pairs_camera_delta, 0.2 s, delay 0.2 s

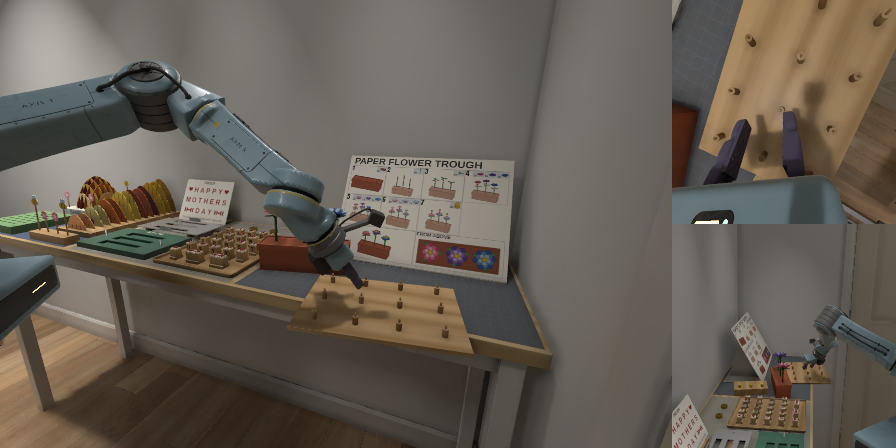R 37 103 557, 53 75 39, 32 25 -91, 39. Camera 1084, 2 -97 -26

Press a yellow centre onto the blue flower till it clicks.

position x=+7 y=+11 z=+4 rotation rx=+0.0 ry=-0.4 rz=-0.1 grip=-17
